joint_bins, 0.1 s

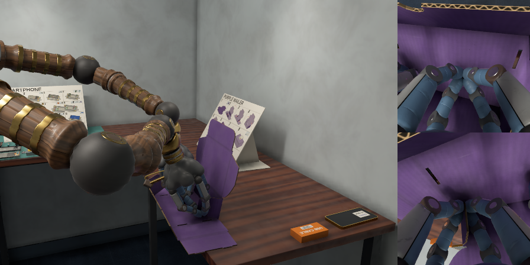R joints 49 68 -101 107 41 -84 44, 727 -232 30, 38 -17 -91, 89 34 31, 4, tips 0 -11 177, 12 1 178, 1 12 178, -11 -1 178. L joints 16 80 -105 80 88 -57 15, 720 -105 23, 4 -30 -95, -64 73 -26, 4, tips 0 11 177, 13 0 179, 0 -13 180, -11 0 178. Torso joints 345. Base. Camera 260 -1126 538, 44 86 -25, 89 -45 1

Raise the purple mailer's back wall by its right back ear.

127 128 128 126 130 128 126 0 128 128 128 127 127 128 128 128 128 128 129 128 128 128 128 128 128 128 128 27 128 128 128 128 128 128 128 128 128 128 128 128 128 128 128 128
